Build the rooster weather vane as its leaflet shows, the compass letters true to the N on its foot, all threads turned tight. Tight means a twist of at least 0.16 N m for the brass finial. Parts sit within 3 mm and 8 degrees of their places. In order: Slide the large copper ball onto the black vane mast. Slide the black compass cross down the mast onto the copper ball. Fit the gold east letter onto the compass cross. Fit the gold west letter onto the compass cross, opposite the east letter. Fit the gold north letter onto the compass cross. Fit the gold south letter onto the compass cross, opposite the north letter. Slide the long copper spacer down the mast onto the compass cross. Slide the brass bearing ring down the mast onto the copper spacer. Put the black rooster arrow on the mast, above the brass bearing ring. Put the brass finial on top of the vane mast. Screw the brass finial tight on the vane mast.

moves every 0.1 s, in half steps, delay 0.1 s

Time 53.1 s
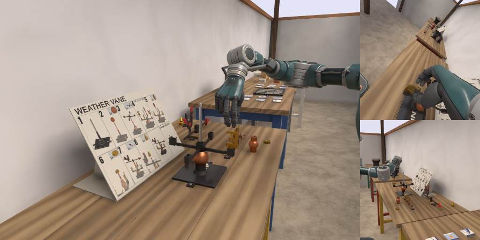C516 R541558442498600494449494414026t515526624i524567625m507567625r490540566l479539560e619531505

R520504561505528505500e561492528
R520508563506532507500e569494528
R520510561508536506500
R519510559508538506500
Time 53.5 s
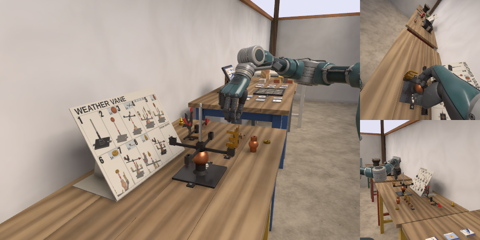C516 R545559455493600498431494428026t515526624i524567625m507567625r490540566l479539560e631530511

R516510554507538504500
R515510552509536504500
R515510550509536504500
R515512550509536504500
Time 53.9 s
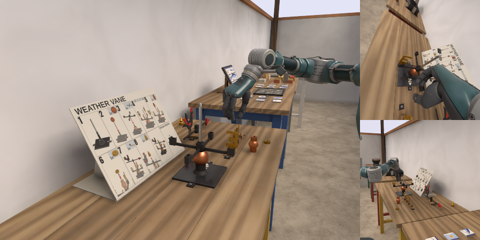C516 R549561468491599507414496449026t515526624i524567625m507567625r490540566l479539560e643528514

R515512550511536503500
R514512548511538501500
R512512548511538501500
R512512548511536501500
